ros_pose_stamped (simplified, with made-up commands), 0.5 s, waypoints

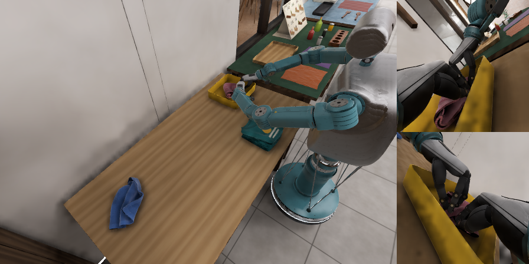R 659 -100 828, 27 30 -92, 81 45 38, 0, tips 14 42 124, 21 50 125, 5 47 125. L 641 -59 841, 21 -46 -87, -44 74 -50, 0, tips 12 -39 125, 21 -51 126, 4 -48 124. Base. Camera 126 972 1719, 45 -49 -75, -78 -62 -7
right_pose: {position: {x: 0.6590, y: -0.1003, z: 0.8279}, orientation: {x: 0.486, y: 0.850, z: 0.201, w: 0.042}}
right_gripper: {position: 0.0000}
right_thumb: {thumb_x: 0.0145, thumb_y: 0.0418, thumb_z: 0.1237}
right_index: {index_x: 0.0210, index_y: 0.0496, index_z: 0.1253}
right_middle: {middle_x: 0.0046, middle_y: 0.0473, middle_z: 0.1247}
left_pose: {position: {x: 0.6414, y: -0.0591, z: 0.8408}, orientation: {x: -0.250, y: 0.933, z: -0.256, w: 0.043}}
left_gripper: {position: 0.0000}
left_thumb: {thumb_x: 0.0122, thumb_y: -0.0390, thumb_z: 0.1251}
left_index: {index_x: 0.0207, index_y: -0.0512, index_z: 0.1259}
left_middle: {middle_x: 0.0038, middle_y: -0.0477, middle_z: 0.1238}
base: {forward: 0.0000, left: 0.0000, turn_left: 0.000}

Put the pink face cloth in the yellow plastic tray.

right_pose: {position: {x: 0.6590, y: -0.1003, z: 0.8274}, orientation: {x: 0.486, y: 0.850, z: 0.201, w: 0.041}}
right_thumb: {thumb_x: 0.0158, thumb_y: 0.0519, thumb_z: 0.1199}
right_index: {index_x: 0.0204, index_y: 0.0428, index_z: 0.1220}
right_middle: {middle_x: 0.0048, middle_y: 0.0441, middle_z: 0.1231}
left_pose: {position: {x: 0.6412, y: -0.0591, z: 0.8371}, orientation: {x: -0.251, y: 0.933, z: -0.255, w: 0.039}}
left_thumb: {thumb_x: 0.0165, thumb_y: -0.0546, thumb_z: 0.1200}
left_index: {index_x: 0.0196, index_y: -0.0385, index_z: 0.1207}
left_middle: {middle_x: 0.0040, middle_y: -0.0464, middle_z: 0.1231}
